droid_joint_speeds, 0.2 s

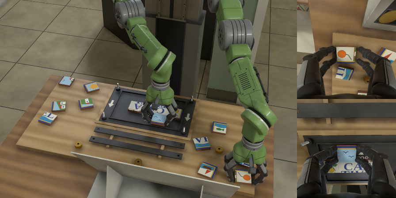R joints -37 4 55 37 140 118 -96, 466 96 44, 0 0 -100, 6 -100 0, 45, tips 18 -30 146, 18 31 146, -18 31 146, -18 -30 146. L joints 21 44 19 21 149 100 -134, 624 412 32, 0 0 -100, 14 -99 0, 56, tips 18 36 146, 18 -36 146, -18 -36 146, -18 36 146. Torso joints 797. Base. Camera 1417 334 1004, -72 -21 -66, -29 96 1

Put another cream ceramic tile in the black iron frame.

[0.00, 0.02, -0.05, 0.00, 0.03, -0.05, 0.03, 0.76, 0.000, 0.000, 0.000, 0.000, 0.000, 0.000, 0.000, 0.000, 0.000, 0.000, 0.000, 0.000, 0.00, 0.02, -0.02, -0.01, 0.01, -0.01, 0.00, 0.55, 0.000, 0.000, 0.000, 0.000, 0.000, 0.000, 0.000, 0.000, 0.000, 0.000, 0.000, 0.000, 0.000, 0.000, 0.000, 0.00]
